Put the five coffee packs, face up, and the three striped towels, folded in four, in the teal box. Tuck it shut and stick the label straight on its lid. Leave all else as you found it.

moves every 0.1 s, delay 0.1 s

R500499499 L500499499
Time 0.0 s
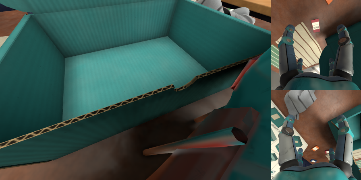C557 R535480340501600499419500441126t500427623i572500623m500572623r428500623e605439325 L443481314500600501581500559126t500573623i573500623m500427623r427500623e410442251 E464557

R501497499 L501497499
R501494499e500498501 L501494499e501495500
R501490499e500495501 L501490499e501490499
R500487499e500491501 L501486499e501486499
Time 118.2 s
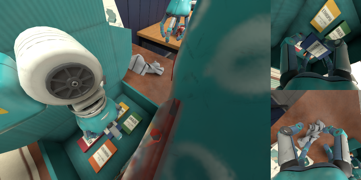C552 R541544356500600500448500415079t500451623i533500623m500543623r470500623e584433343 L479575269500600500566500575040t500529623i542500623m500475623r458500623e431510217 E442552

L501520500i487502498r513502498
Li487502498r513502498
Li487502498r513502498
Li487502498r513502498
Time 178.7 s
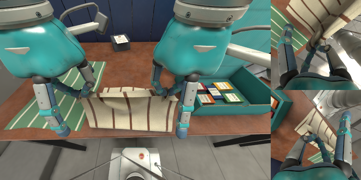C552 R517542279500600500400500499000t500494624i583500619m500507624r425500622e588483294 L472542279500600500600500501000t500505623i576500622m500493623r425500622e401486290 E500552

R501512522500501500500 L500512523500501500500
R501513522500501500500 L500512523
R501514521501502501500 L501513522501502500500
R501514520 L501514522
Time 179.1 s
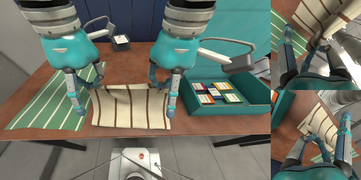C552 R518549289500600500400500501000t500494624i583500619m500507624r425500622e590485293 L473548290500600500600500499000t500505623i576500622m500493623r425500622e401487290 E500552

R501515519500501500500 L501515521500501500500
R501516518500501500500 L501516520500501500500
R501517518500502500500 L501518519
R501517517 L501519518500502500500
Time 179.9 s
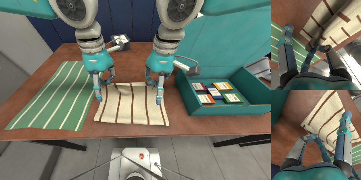C552 R519566305500600500400500504000t500494624i583500619m500507624r425500622e587492291 L474565307499600499600501496000t500505623i576500622m500493623r425500622e406494289 E500552

R501522512 L500523512
R501522512 L500522511
R501521510 L501520509
R501517507 L501517506
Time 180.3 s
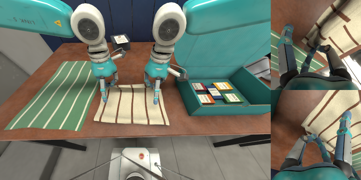C552 R519577310500600500400500504000t500494624i583500619m500507624r425500622e584498290 L474576312500600500600500496000t500505623i576500622m500493623r425500622e409499288 E500552

R501512504 L500513504
R500509502 L500509503
R500504501 L500504501
hold
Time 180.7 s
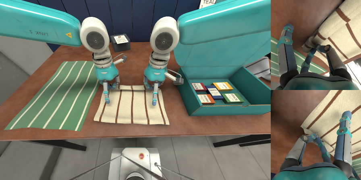C552 R519581312500600500400500504000t500494624i583500619m500507624r425500622e583500289 L474580314500600500600500496000t500505623i576500622m500493623r425500622e411501288 E500552

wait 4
R500498500
hold
hold
hold
R500494497 L500494497
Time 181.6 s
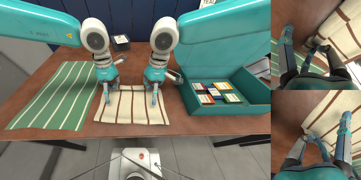C552 R519581312500600500400500504000t500494624i583500619m500507624r425500622e583500289 L474580314500600500600500496000t500505623i576500622m500493623r425500622e411501288 E500552

R500489495 L500489495
R500483493 L499483493
R500480490 L499479491
R499477488 L499476489
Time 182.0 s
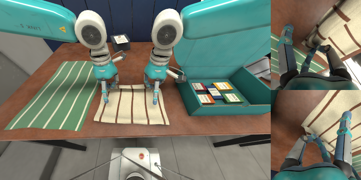C552 R519575309500600500400500504000t500494624i583500619m500507624r425500622e585497290 L474574311500600500600500496000t500505623i576500622m500493623r425500622e408498288 E500552

R500474486e507486504 L500474487
R500473484e507485504 L500473485
R500474484 L500474484
R499475483 L499475483
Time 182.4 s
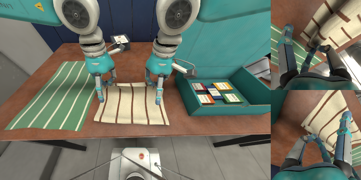C552 R519564303500600501400500504000t500494624i583500619m500507624r425500622e588491291 L474563305500600500600500496000t500505623i576500622m500493623r425500622e405493289 E500552

R499476481 L499475482
R500476480 L500476481
R500477480 L500476480
R500478479 L500477480
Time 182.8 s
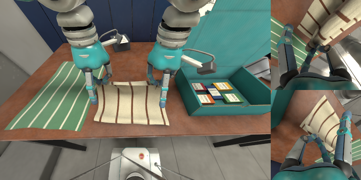C552 R518554295500600501400500504000t500494624i583500619m500507624r425500622e590487292 L473553297500600500600500496000t500505623i576500622m500493623r425500622e402488290 E500552

R500478478 L500478479
R500479478499500500500 L499479478
R500480478 L499480478
R500480477 L500480477
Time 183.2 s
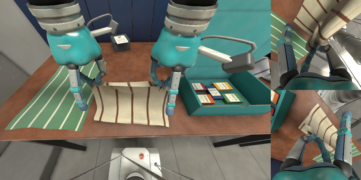C552 R518545286500600500400500504000t500494624i583500619m500507624r425500622e591484293 L473544288500600500600500496000t500505623i576500622m500494623r425500622e401485290 E500552

R499481476 L500480477
R499481476 L499480477
R499482475 L499481476
R499485474 L499485474500500501500
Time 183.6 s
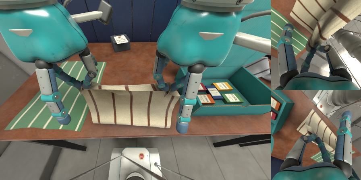C552 R518537275500600500400500504000t500494624i583500619m500507624r425500622e588481294 L473536278500600500600500496000t500505623i576500622m500494623r425500622e401482291 E500552

R500490473500500499500 L499490473
R500501474 L500500474
R499511476 L499511476
R500515482 L499515481
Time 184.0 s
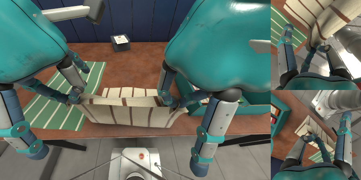C552 R517537264500600500400500504000t500494624i583500619m500507624r425500622e583484295 L473536267500600500600500496000t500505623i576500622m500494623r425500622e405485292 E500552

R500515487 L500515486
R500513491 L500513490
R500509494 L500509494
R500504497 L500504497
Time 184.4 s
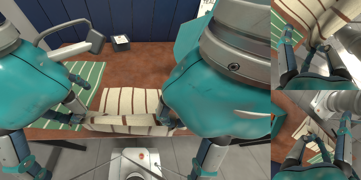C552 R517543260500600500400500504000t500494624i583500619m500507624r425500622e582489294 L473542262500600500600500496000t500505623i576500622m500494623r425500622e406490291 E500552

hold
R501499499
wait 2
R500499499
hold
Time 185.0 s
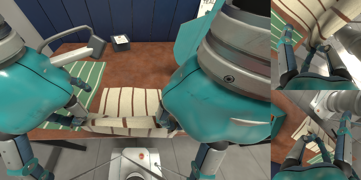C552 R517543260500600500400500504000t500494624i583500619m500507624r425500622e582489294 L473542262500600500600500496000t500505623i576500622m500494623r425500622e406491291 E500552

R500500499
hold
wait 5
R500501502 L500501502
R500504506 L500504506
